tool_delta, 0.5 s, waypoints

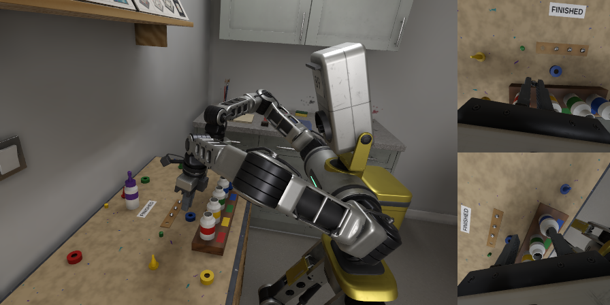R -28 455 853, 0 100 0, 90 0 43, 60. L -98 480 676, -17 98 6, 34 0 94, 12. Base. Camera 1481, 2 40 91, 100 -6 0

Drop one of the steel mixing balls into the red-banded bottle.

R525418556500500500468 L435488453507501461496
